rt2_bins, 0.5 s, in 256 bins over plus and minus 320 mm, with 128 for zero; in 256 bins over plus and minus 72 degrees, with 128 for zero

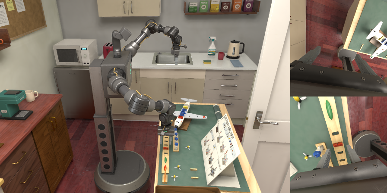R 419 -441 79, 0 0 -100, -100 4 0, 51. L 524 355 384, 0 0 -100, 0 -100 0, 110. Base. Camera 377 -1685 1080, -6 88 -46, 100 6 -2

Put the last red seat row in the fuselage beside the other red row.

0 129 129 115 128 128 128 137 128 128 128 128 128 128 0 128 128 128
